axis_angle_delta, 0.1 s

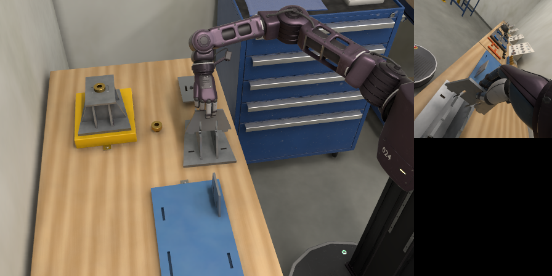R 458 -384 166, 2 2 -100, 21 98 3, 1, tips 12 34 104, 19 47 105, 4 47 105, -9 35 47, -18 35 43. Base. Camera 820 514 1041, -26 -65 -71, -94 35 2

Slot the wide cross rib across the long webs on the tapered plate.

position: 0.1 0.0 -1.9; rotation: 0.71 -0.20 0.68 0.7; gripper: 0.0; thumb: 0.2 1.9 -0.8; index: -0.2 -1.2 -0.4; middle: 0.0 -0.9 -0.5; ring: 0.0 0.0 0.0; little: 0.0 0.0 0.0
base: 0.0 0.0 0.0
